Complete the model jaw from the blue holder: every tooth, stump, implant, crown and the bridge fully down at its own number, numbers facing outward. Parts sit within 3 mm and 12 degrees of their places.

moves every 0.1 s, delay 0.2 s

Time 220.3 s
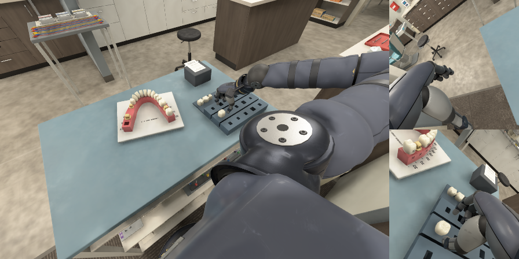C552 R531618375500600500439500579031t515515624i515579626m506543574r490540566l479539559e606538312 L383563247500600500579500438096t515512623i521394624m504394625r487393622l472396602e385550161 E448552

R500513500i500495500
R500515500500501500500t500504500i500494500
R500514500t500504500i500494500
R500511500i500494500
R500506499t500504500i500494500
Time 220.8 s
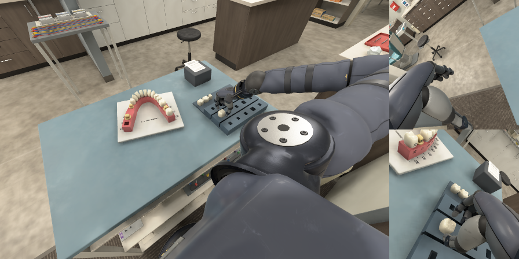C552 R531624374500600500439500580022t515520624i515572626m506543574r490540566l479539559e605540314 L383563247500600500579500438096t515512623i521394624m504394625r487393622l472396602e385550161 E448552

Rt500504500i500494500
R500500500t500504500i500494500
Rt500504500i500494500
Rt500502500i500496499
Rt501508498i501491497m500500498r500500498l500500499
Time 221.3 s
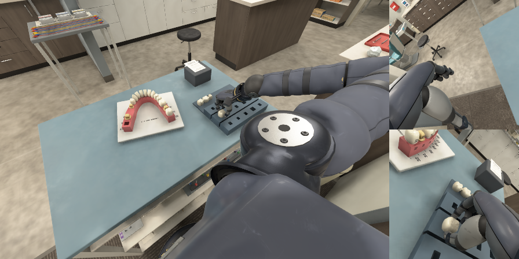C552 R531626374500600500440500580014t515525624i515564626m506543574r490540566l479539559e605541316 L383563247500600500579500438096t515512623i521394624m504394625r487393622l472396602e385550161 E448552

Rt501514496i502487495m500500497r500500497l500500497
Rt501515496i502486495l501500497
R500499500t501516496i502486496m500500497r500500497
R500495500m500500497r500500497l501501497
R500490500m500500497
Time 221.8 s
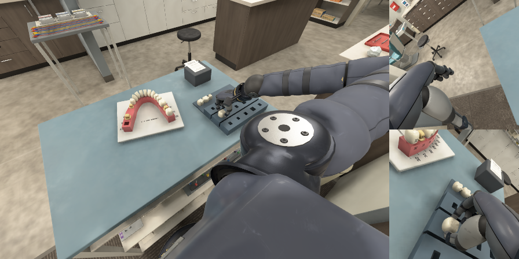C552 R531626374500600500440500580012t515526624i515562625m506543572r490540563l479539557e605541316 L383563247500600500579500438096t515512623i521394624m504394625r487393622l472396602e385550161 E448552

R500486499m500500497r500500497
R500484499m500500497r500500497l500500498e502496494
R500483500500499500500e502496494
R499481500500497500500m500500497r500501498l500500498e500494495
R495476499500495500500e501492495
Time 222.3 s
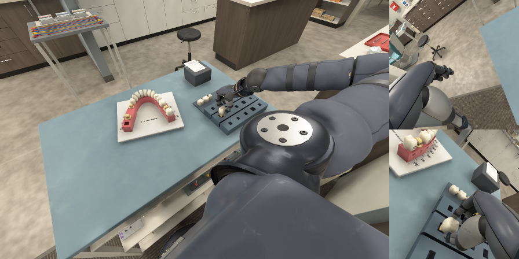C552 R531620374500600500439500580012t515526624i515563626m506544567r491540559l479540553e606539313 L383563247500600500579500438096t515512623i521394624m504394625r487393622l472396602e385550161 E448552

R489471499500493500500e500494498
R477472497500490500500m500501498r499501499l500501499e495497508
R465476495499488500500e492504518
R456485494499487500500e487509528
R452494494500487500500r500501499l500501499e483513534
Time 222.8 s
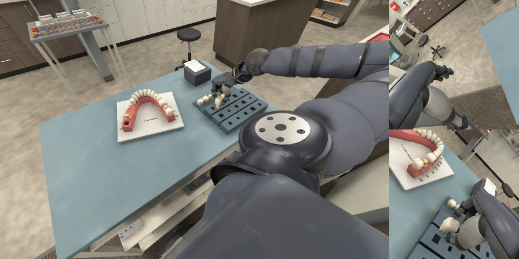C552 R523605373500600500429500570012t515526624i515563626m507544564r490541557l479540552e605535313 L383563247500600500579500438096t515512623i521394624m504394625r487393622l472396602e384549161 E448552

R450499493500487500500
R450499493500488500500
R450500492500488500500
R450500492500487501500
R450500493500487501500
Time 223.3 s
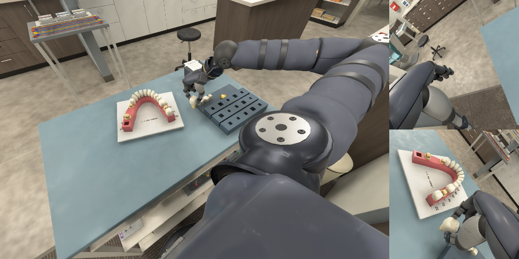C552 R496603369501600500414501551013t515526624i515563626m507545563r490542556l478542551e594543331 L383563247500600500579500438096t515512623i521394624m504394625r487393622l472396602e385550161 E448552

R450500493500487500500
R450499492501487500500
R450499492501487501500
R450499493500487501500
R450500492500487500500
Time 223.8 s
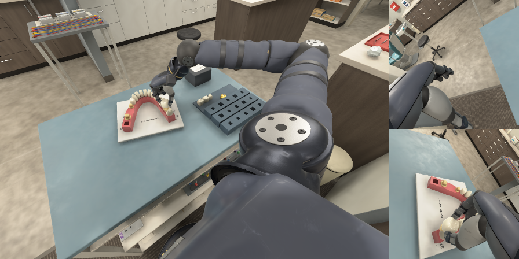C552 R468603365500600500404500527013t515526624i515563626m507545563r490542556l478542551e573553349 L383563247500600500579500438096t515512623i521394624m504394625r487393622l472396602e385550161 E448552

R450500492500488500500e452511515
R451500493500488501500e452508511
R454502493500488501500e452506508
R458505493501489501500
R467509495501491501500
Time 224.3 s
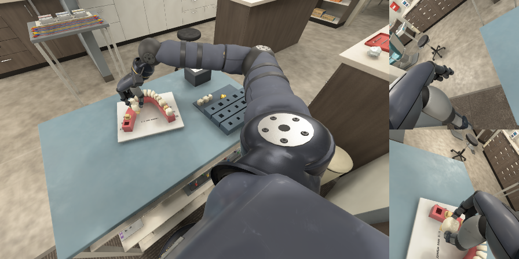C552 R440603361500600499400500503013t515526624i515563626m507545563r490542556l478542551e546560359 L383563247500600500579500438096t515512623i521394624m504394625r487393622l472396602e385550161 E448552

R477514497500494500500
R489518498500497500500
R498519499
R501517500
R501513500
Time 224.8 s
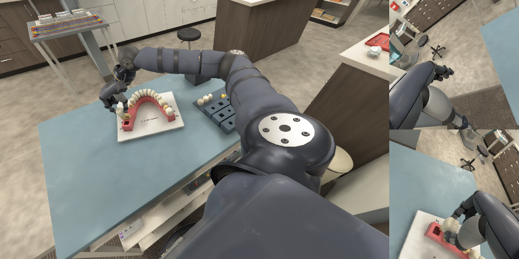C552 R427610359501600500400500490013t515526624i515563626m507545563r490542556l478542551e530564360 L383563247500600500579500438096t515512623i521394624m504394625r487393622l472396602e385549161 E448552

hold
R500502500
hold
hold
Rt501516496i503484495r500501500
R500500501t501517495i503483494
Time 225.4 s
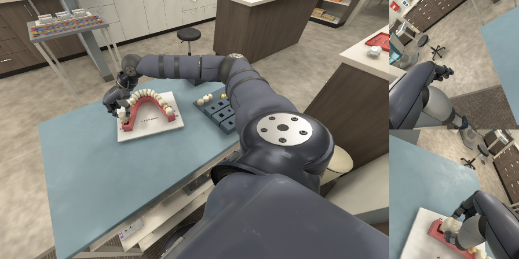C552 R427615359500600500400500491013t515526624i515563626m507545563r490542556l478542551e530566359 L383563247500600500579500438096t515512623i521394624m504394625r487393622l472396602e385549161 E448552

R499502502t501518495
R499504501
R500505500
R500505500
R500505500
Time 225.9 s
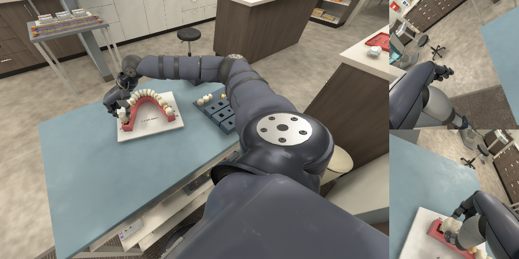C552 R427616360500600500400500491012t514526624i516563626m507545563r490543556l478542551e530566359 L383563247500600500579500438096t515512623i521394624m504394625r487393622l472396602e385549161 E448552

R500505500
R500505500
R500505500
R500505499
R500504499
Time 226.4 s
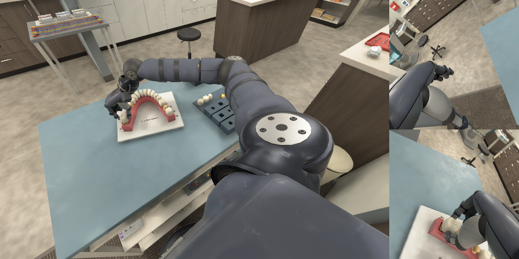C552 R427619360500600500400500491012t514526624i516563626m507545563r490543556l478542551e530568359 L383563247500600500579500438096t515512623i521394624m504394625r487393622l472396602e385549161 E448552

R500504500
R500505500
R500505500
R501505500
R501505500
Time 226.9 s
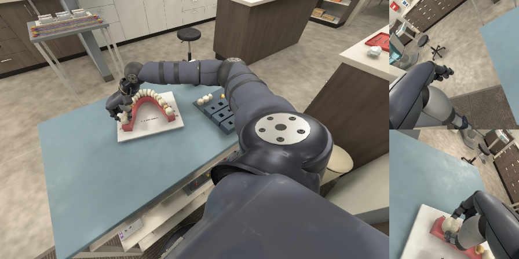C552 R427622360500600500400500491012t514526624i516563626m507545563r490543556l478542551e529569359 L383563247500600500579500438096t515512623i521394624m504394625r487393622l472396602e385549161 E448552

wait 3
Rt502513497i502487496
Rt501505499i501496499
Rt500499500i500501500
Rt500498500i500502500
Rt500497500i500503500
Rt500496500i500504500
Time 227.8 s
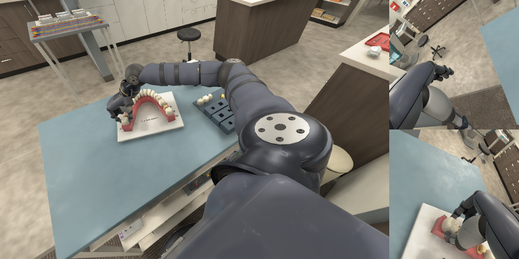C552 R427623360500600500400500491014t515525624i516564626m507545563r490543556l478542551e529569359 L383563247500600500579500438096t515512623i521394624m504394625r487393622l472396602e385549161 E448552

Rt500489500i499515499m500499505r500499502l500499503
Rm500500506r500498506
Ri500511500m500500506r500499504l501498506
Rt501498500i500504500m500500506r500499503l500499503
Rm500499505r500500502l501498503
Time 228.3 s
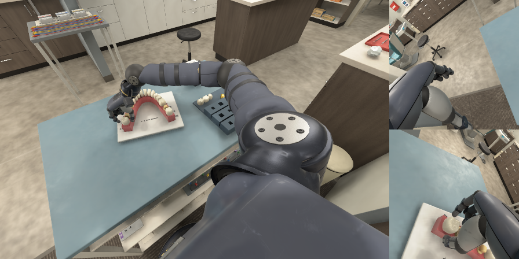C552 R427623360500600500400500491030t514515624i515577625m507544567r490542558l478541553e530570359 L383563247500600500579500438096t515512623i521394624m504394625r487393622l472396602e385549161 E448552

Rl500499503
R500499500r500500502
R500495500r500500502
R500490500l500501501
R500485500500501500500r500500502
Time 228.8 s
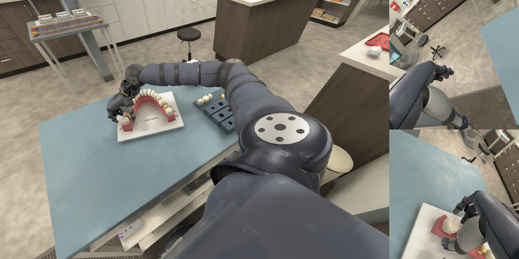C552 R427623360500600500400500491033t515513624i515581625m506543574r490541563l479538558e530569359 L383563247500600500579500438096t515512623i521394624m504394625r487393622l472396602e385549161 E448552

R502483500500503500500
R507481503500507500500
R514480507500513500500r500499501
R525483511500518500500
R534488515500522500500e533488499
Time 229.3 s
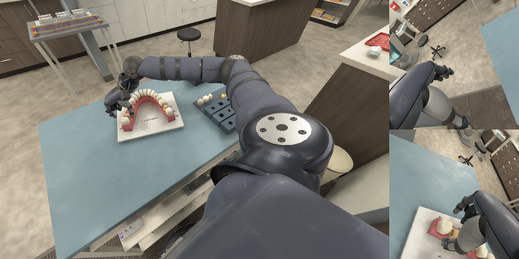C552 R428615360500600500400500496033t515513624i515581625m506543574r490541565l478539559e532566359 L383563247500600500579500438096t515512623i521394624m504394625r487393622l472396602e385549161 E448552

R539494518500524500500e536487497
R540498519500525500500
R541500519500525499500
R541500519499525499500
R541500519499526500500
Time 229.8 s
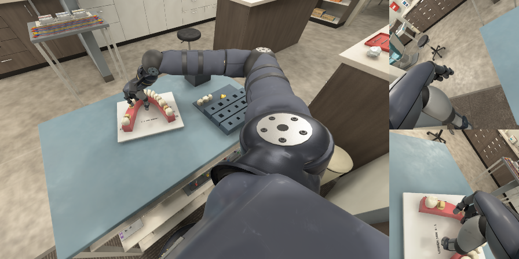C552 R446610369499600500407499538033t515513624i515581625m506543574r490540566l478539559e549561358 L383563247500600500579500438096t515512623i521394624m504394625r487393622l472396602e385550161 E448552

R541500519500526500500
R541500519500525499500
R541500519500525499500
R541500519500525499500
R541500519500525499500
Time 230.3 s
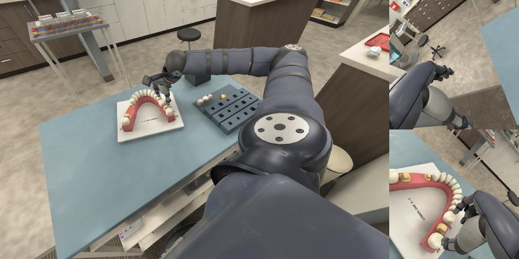C552 R469610380500600500436500577033t515513624i515581625m506543574r490540566l478539559e566557353 L383563247500600500579500438096t515512623i521394624m504394625r487393622l472396602e385550161 E448552

R541500519500526500500
R541500519500526500500
R541500519500525499500
R541500520500525499500
R541500519500525499500
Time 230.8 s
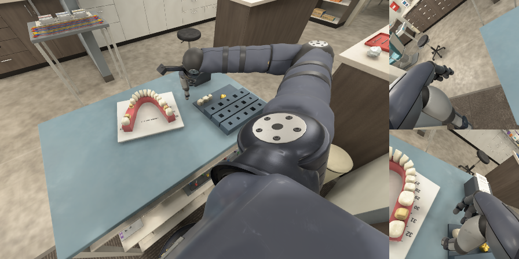C552 R492610390499600499481500598033t515513624i515581625m506543574r490540566l478539559e576552348 L383563247500600500579500438096t515512623i521394624m504394625r487393622l472396602e385550161 E448552

R541500519500525499500
R541500519500525500500
R541500519500526500500
R541502519500526499500
R539507518500525499500
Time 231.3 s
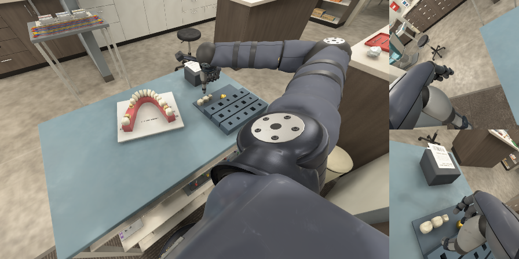C552 R515610401499600499529501596033t515513624i515581625m506543574r490540566l478539559e582549344 L383563247500600500579500438096t515512623i521394624m504394625r487393622l472396602e385550161 E448552

R534516516500524499500
R527523513500522499500
R518525508501519499500
R509524504501515500500
R503519502500510500500
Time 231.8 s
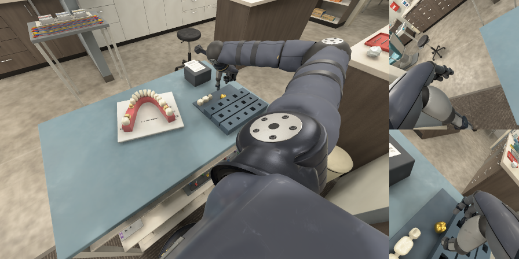C552 R535616411500600499570501572033t515513624i515581625m506543574r490540566l478539559e581550345 L383563247500600500579500438096t515512623i521394624m504394625r487393622l472396602e385550161 E448552

R501514500500505500500
R501507499
R500502500
R500500500
hold
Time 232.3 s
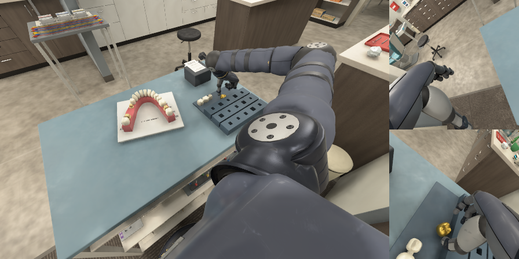C552 R538626412500600500581500559033t515513624i515581625m506543574r490540566l478539559e577553347 L383563247500600500579500438096t515512623i521394624m504394625r487393622l472396602e385550161 E448552

R500501500t500504500i500496500
R500505499500501500500t500505500i500495500
R500510498500502500500i500495500
R500513498t500504500i500495500
R500514499t500504500i500495500
R500514500i500496500
